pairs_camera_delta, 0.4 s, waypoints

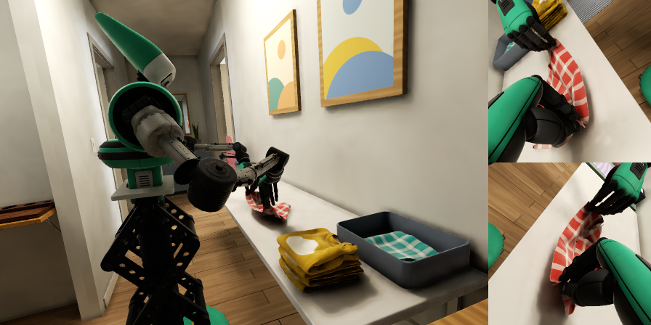R 88 163 923, 10 98 15, -28 -11 95, 0, tips 16 41 125, 22 52 126, 5 49 126, -13 47 121, -28 49 109. L 19 134 1139, 9 98 16, -36 -11 93, 0, tips 15 -41 125, 21 -53 126, 5 -49 127, -13 -47 122, -28 -49 109. Base. Camera 408, -9 -98 -16

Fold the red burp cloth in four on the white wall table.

R: position x=+0 y=-12 z=-2 rotation rx=+0.0 ry=+0.2 rz=+0.0 thumb thumb_x=+5 thumb_y=+40 thumb_z=-23 index index_x=-4 index_y=-23 index_z=-11 middle middle_x=+0 middle_y=-13 middle_z=-7 ring ring_x=+0 ring_y=+0 ring_z=+0 | L: position x=+0 y=-13 z=-1 thumb thumb_x=+6 thumb_y=-39 thumb_z=-22 index index_x=-2 index_y=+24 index_z=-11 middle middle_x=+0 middle_y=+13 middle_z=-7 ring ring_x=+0 ring_y=+0 ring_z=+0 | base forward=+0 left=+0 turn_left=+0.0
